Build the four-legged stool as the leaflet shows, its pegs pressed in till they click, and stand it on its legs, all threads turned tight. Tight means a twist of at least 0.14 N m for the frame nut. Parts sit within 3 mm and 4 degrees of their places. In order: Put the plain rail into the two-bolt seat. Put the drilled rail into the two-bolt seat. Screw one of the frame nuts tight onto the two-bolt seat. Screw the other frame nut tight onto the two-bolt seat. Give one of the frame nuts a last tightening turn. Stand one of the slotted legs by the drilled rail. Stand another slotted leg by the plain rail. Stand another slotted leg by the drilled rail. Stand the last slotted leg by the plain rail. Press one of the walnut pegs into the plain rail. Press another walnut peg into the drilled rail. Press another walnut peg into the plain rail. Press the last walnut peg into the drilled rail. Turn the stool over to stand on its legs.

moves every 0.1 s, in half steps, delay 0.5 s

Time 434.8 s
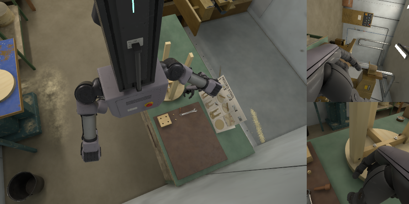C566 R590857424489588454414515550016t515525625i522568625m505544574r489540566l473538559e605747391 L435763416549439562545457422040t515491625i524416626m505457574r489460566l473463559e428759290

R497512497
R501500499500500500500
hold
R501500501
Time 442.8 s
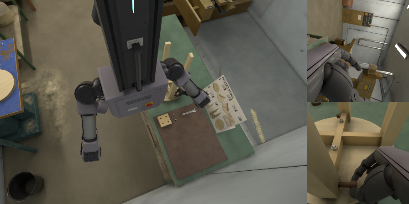C566 R572874439451585481504524597003t514534624i522560625m505545563r488543556l472540551e590763376 L435763416549439562545457422040t515491625i524416626m505457574r489460566l473463559e427759290

R499496499
R504496501t501499500
R511494503t501499500i500501500
R518490505t500497500i500503500
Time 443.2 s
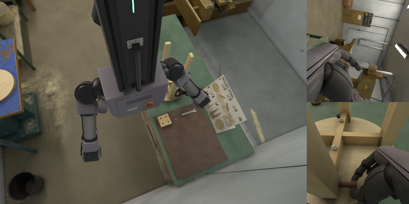C566 R572874439451585481504524597004t515534624i522560625m505545563r488543556l472540551e590763376 L435763416549439562545457422040t515491625i524416626m505457574r489460566l473463559e427759290

R525484503496500501500t500493500i501507500m500499503r500499503l500499502
R547466496480502503500t500490500i501509500m500499506r500498506l500499504
R564450491469504502500t500488500i501511500r500497507l500499504
R545464495477504502500t500488500i501511500m500500506r500499506l500499505
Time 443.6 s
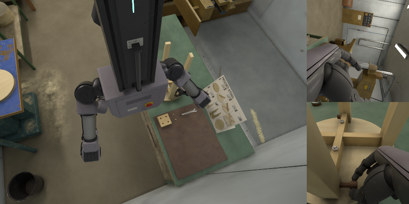C566 R571874439451585481504524597006t515532624i522562625m505545563r488543556l472540551e590762376 L435763416549439562545457422040t515491625i524416626m505457574r489460566l473463559e427759290

Rt500488500i501512500m500500506r500500504l500499504
R497500497t500488500i501511500r500500503l500499503
Rt500488500i501511500
Rt500488500i501511500m500500501l500500501
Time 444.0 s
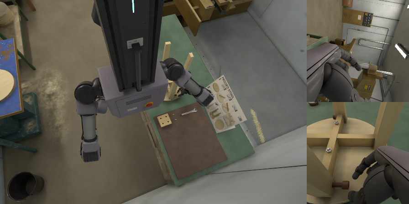C566 R578869439450583476504530595015t515526624i522568625m505544566r488542559l473539553e596757378 L435762416549439562545457422040t515491625i524416626m505457574r489460566l473463559e427759290

Rt500489500i501511500
Rt500489500i501510500 B502501495
Rt500493500 B504504487
R499500501 B507508478
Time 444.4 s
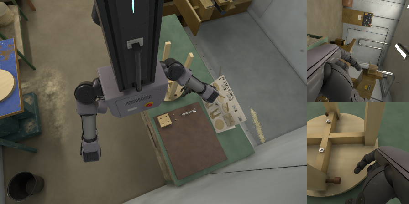C566 R583864437448580469506540592037t515511624i524582626m505544573r489540565l473538558e601752381 L435763416549439562545457422040t515491625i524416626m505457574r489460566l473463559e427759290

B510511470
B513514462
B515516455
B517518448
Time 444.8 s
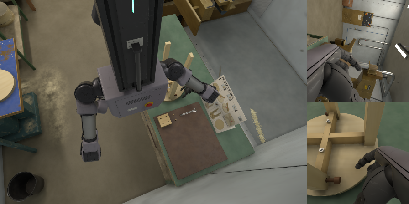C566 R584864437448580469506540592059t515497624i525597626m505544574r489540566l473538559e600752380 L435763416549439562545457422040t515491625i524416626m505457574r489460566l473463559e427759290

B520520441
B522522436
B523524431
B524525427
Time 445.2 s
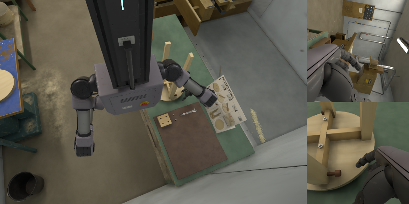C566 R585864431446580474514540591064t515493624i525599626m505544574r489540566l473538559e596752373 L435763423554439557538457418040t515491625i524416626m505457574r489460566l473463559e415759298

B526526422
B527526421
B528527419
B528528420
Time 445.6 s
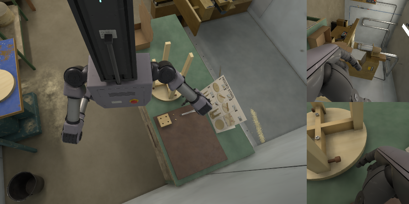C566 R584864417442580484530540587064t515493624i525599626m505544574r489540566l473538559e585752358 L435763436564438547522457413040t515491625i524416626m505457574r489460566l473463559e394759317

B528528420
B527527420
B526526423
B525524427
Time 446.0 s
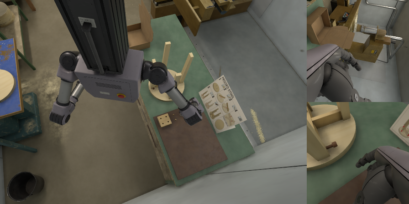C566 R580864400440580498549540577064t515493624i525599626m505544574r489540566l473538559e567752342 L440763453573438531501457410040t515491625i524416626m505457574r489460566l473463559e372759346

B524523431
B522522434
B519520442
B517518448
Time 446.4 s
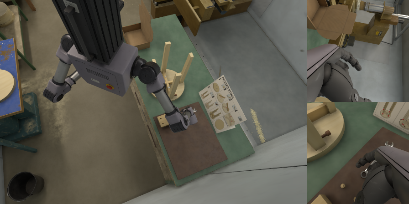C566 R571864384441580513567540563064t515493624i525599626m505544574r489540566l473538559e545752330 L448762469578438512479457412040t515491625i524416626m505457574r489460566l473463559e356759382

B515516456
B512513462
B509510470
B507508478
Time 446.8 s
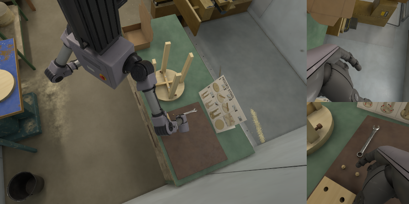C566 R561864371445580525579539547064t515493624i525599626m505544574r489540566l473538559e524752325 L459762482579438495461457419040t515491625i524416626m505457574r489460566l473463559e351759416

B504505487
hold
hold
hold
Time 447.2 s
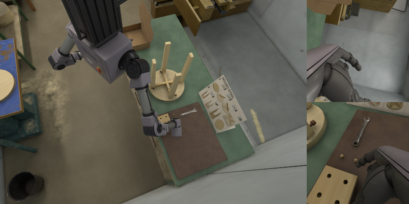C566 R553864365449580533585539535064t515493624i525599626m505544574r489540566l473538559e509752324 L467762488577439484450457425040t515491625i524416626m505457574r489460566l473463559e351759439

hold
R511508545509506494500
R523514589519510488500
R525516609521512485500
